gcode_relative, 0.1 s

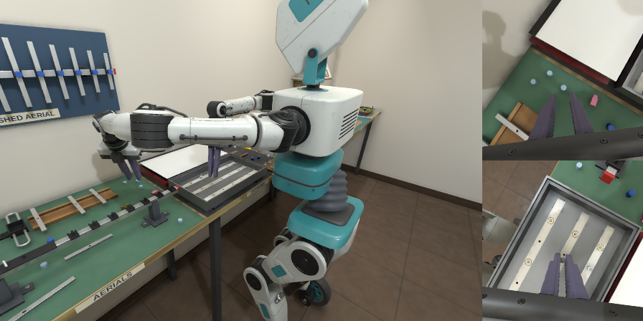R 354 191 864, -8 18 -98, 94 34 -1, 10. L 558 417 871, 24 -29 -93, -77 -64 -1, 26. Base. Camera -232 754 1306, 56 -71 -42, -78 -63 3

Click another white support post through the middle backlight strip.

T1 G91 G1 X0.8 Y1.3 Z-2.1 A0.0 B0.0 C0.0 S0.2
